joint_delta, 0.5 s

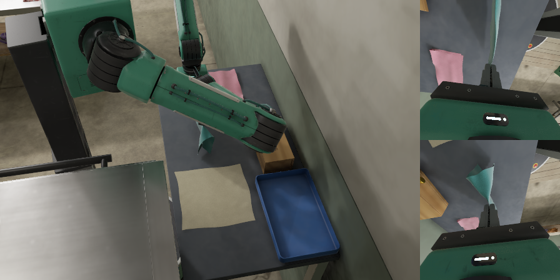R joints 65 31 -114 118 -135 58 22, 367 -54 1005, 5 24 -97, -98 18 0, 2. L joints 74 28 -123 116 55 -63 1, 384 95 1004, 1 1 -100, -98 18 -1, 2. Torso joints 942. Base. Camera 25 -1081 2126, 23 62 -75, 94 -35 0

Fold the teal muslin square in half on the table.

R499500500500499500501498 L499500500502498499502498 B500500500
